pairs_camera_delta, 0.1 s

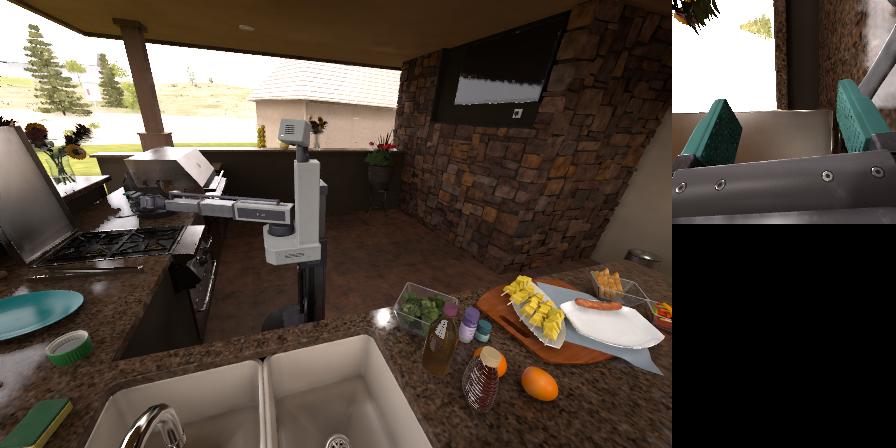R -1245 -143 1519, -94 -10 32, 9 83 54, 85. Base. Camera 1592, 4 -92 -40

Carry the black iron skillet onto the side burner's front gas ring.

position x=-1 y=+26 z=+11 rotation rx=-0.1 ry=+0.0 rz=-0.1 | base forward=+0 left=+0 turn_left=+0.0
